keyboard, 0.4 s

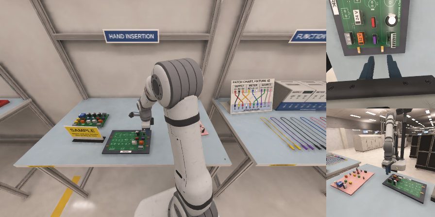R -103 572 484, -1 100 1, -4 -1 100, 28. Base. Head -17 38. Camera 658, 0 61 79, 100 0 0

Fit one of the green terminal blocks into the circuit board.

> d85 w45 q4
